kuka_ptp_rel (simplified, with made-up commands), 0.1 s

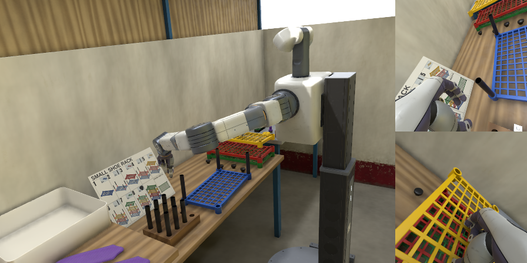R joints 31 49 -30 77 49 -53 10, 628 -425 152, 0 0 -100, 100 1 0, 33, tips 15 11 124, 16 75 125, 6 44 70, -10 40 62, -21 40 56. L joints 77 69 -94 91 105 -41 -33, 560 346 229, 0 0 -100, -70 71 0, 34, tips 14 -22 124, 24 -71 125, 6 -71 125, -10 -40 66, -21 -39 59. Torso joints 706. Base. Camera -390 1325 848, 59 -75 -30, -80 -59 -10

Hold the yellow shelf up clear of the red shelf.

R: PTP_REL {A1 -0.19, A2 2.57, A3 1.21, A4 3.48, A5 1.54, A6 -2.33, A7 1.07}
R: GRIP(18.4)
R: SET_thumb({thumb_x 0.1, thumb_y -1.0, thumb_z -0.2})
R: SET_middle({middle_x 0.0, middle_y 0.0, middle_z -1.5})
R: SET_ring({ring_x 0.1, ring_y 0.0, ring_z -1.4})
R: SET_little({little_x -0.9, little_y 0.2, little_z -0.5})
L: PTP_REL {A1 -0.01, A2 1.23, A3 -0.85, A4 -2.01, A5 3.51, A6 -0.43, A7 -4.90}
L: GRIP(34.0)
